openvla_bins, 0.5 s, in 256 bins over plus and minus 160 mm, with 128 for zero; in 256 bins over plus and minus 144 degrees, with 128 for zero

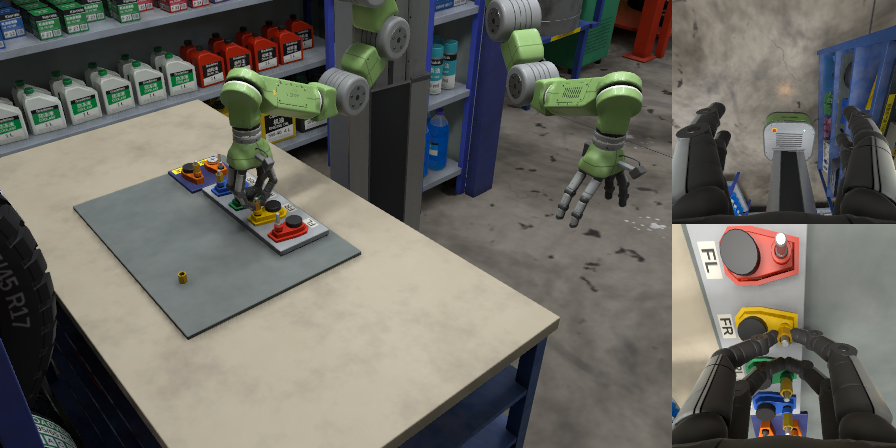R -182 -54 1443, 1 84 55, -79 35 -51, 9, tips 17 -11 146, 18 13 146, -18 5 143, -18 -4 143. L 544 -35 1390, 1 83 56, -86 30 -42, 126, tips 18 74 147, 18 -74 147, -18 -74 147, -18 74 147. Base. Camera 826, -1 -83 -55

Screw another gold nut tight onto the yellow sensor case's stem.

129 127 127 128 130 129 0 127 107 139 128 158 146 128 150 142 128 106 142 128 128 128 128 128 128 255 128 128 128 128 128 128 128 128 128 128 128 128 128 128 128
